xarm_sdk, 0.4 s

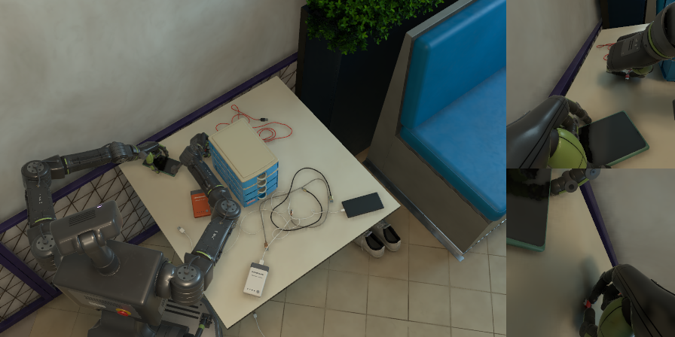R 694 -58 1, 36 -44 -83, 79 62 1, 0, tips 18 35 106, 19 57 107, 7 44 65, -10 41 58, -22 41 52. L 586 105 14, -5 -41 -91, -99 16 -2, 47, tips 18 -3 124, 15 -85 125, 6 -45 63, -10 -43 56, -22 -42 51. Base. Camera -366 -558 1812, 48 14 -86, 25 -97 -2
right.set_servo_cartesian([693.8, -57.6, 0.5, 179.2, 34.4, 127.8])
right.set_gripper_position(3)
right.move_thumb(17.7, 34.8, 105.7)
right.move_index(19.0, 56.7, 107.4)
right.move_middle(6.5, 43.6, 65.0)
right.move_ring(-9.7, 40.6, 57.7)
right.move_little(-21.5, 40.9, 52.3)
left.set_servo_cartesian([586.1, 105.5, 14.0, -178.9, -24.6, -99.7])
left.set_gripper_position(418)
left.move_thumb(18.1, -2.8, 124.4)
left.move_index(15.3, -84.7, 125.3)
left.move_middle(6.3, -45.4, 62.6)
left.move_ring(-10.1, -42.9, 55.7)
left.move_little(-22.0, -41.6, 50.7)
base.move(0.0, 0.0, 0.0)

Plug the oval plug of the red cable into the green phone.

right.set_servo_cartesian([658.8, -47.3, 2.7, 179.2, 32.0, 122.4])
right.set_gripper_position(0)
right.move_thumb(17.5, 37.8, 104.7)
right.move_index(19.0, 52.6, 105.6)
right.move_middle(6.5, 44.6, 63.0)
right.move_ring(-10.7, 41.9, 56.3)
right.move_little(-21.5, 42.0, 51.0)
left.set_servo_cartesian([585.4, 106.7, 10.9, -178.6, -24.3, -99.9])
left.set_gripper_position(283)
left.move_thumb(14.7, -14.3, 124.5)
left.move_index(16.1, -72.8, 125.1)
left.move_middle(6.3, -44.7, 63.2)
left.move_ring(-10.3, -43.1, 55.6)
left.move_little(-21.6, -41.6, 50.7)
